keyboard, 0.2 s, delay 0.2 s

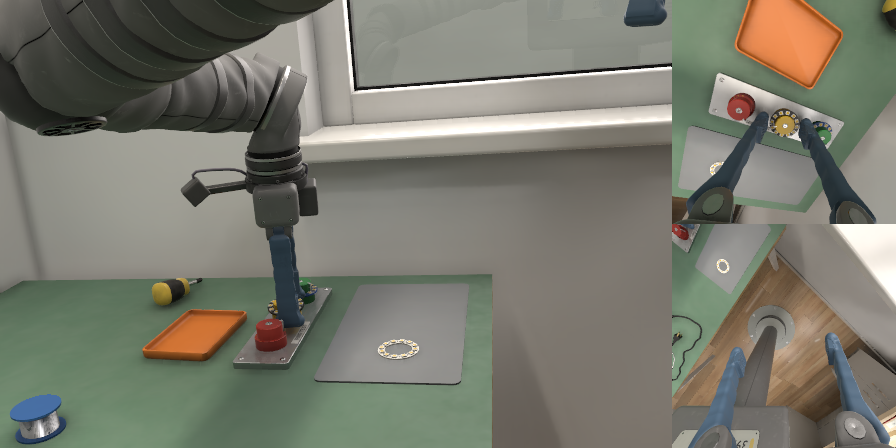R 314 9 645, 0 100 0, 79 0 61, 124. L -86 311 783, -2 99 12, -3 -12 99, 49. Camera 344, -3 27 96, 100 9 0

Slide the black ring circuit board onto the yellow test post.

L> a1 x13
